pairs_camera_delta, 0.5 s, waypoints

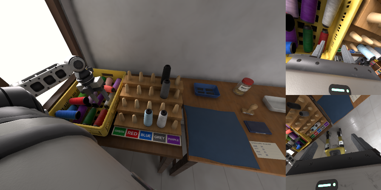R 260 -121 128, 0 67 74, 83 42 -37, 110. L -212 23 577, 27 70 66, 96 -15 -23, 54. Base. Head 34 48. Camera 585, 0 -67 -74

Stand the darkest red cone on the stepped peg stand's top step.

R: position x=+0 y=+0 z=+0 | L: position x=-25 y=+27 z=+8 rotation rx=+2.2 ry=-2.3 rz=+9.8 | base forward=+0 left=+0 turn_left=+0.0 | head pan=-0.1 tilt=+0.0
